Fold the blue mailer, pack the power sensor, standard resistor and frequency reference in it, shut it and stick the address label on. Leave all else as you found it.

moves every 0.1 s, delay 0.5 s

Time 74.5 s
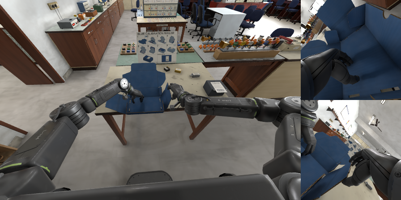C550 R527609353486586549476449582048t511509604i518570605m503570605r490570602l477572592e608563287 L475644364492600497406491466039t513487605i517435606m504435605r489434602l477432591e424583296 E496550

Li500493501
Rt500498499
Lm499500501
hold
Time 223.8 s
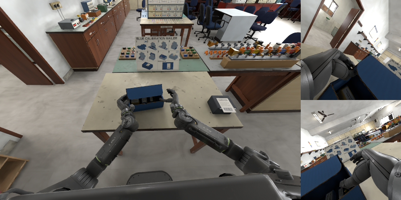C550 R522613353429533562557477578066t512500605i518578605m503579605r490578602l477578590e599607261 L462618353524516596596506475001t514471604i518457606m503458604r490459601l477452592e433626245 E496550

R481467505484484471500e487446544
R468465506480486469500e472452554
R460465505478487468500 Le496499502
R455469504481487471500
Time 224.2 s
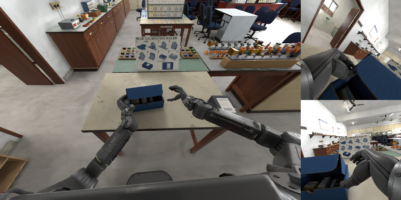C550 R529609350426559534516467593066t512500605i518578605m503579605r490578602l477578590e615582267 L462618353524516596596506475001t513471604i518457606m503458604r490459601l477452592e432626245 E496550

R452475504485488475500
R447487503493489483500
R444498504500490490500
R440507504505491497500
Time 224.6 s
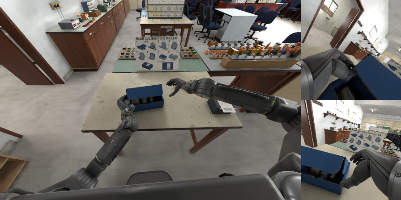C550 R525600352446583508488482598066t512500605i518578605m503579605r490578602l477578590e612562281 L462618353524516596596506475001t513471604i518457606m503458604r490459601l477452592e432626245 E496550

R439512504507491501500e455507522
R445515502508492502500
R454518500507493502500
R469522498505495502500
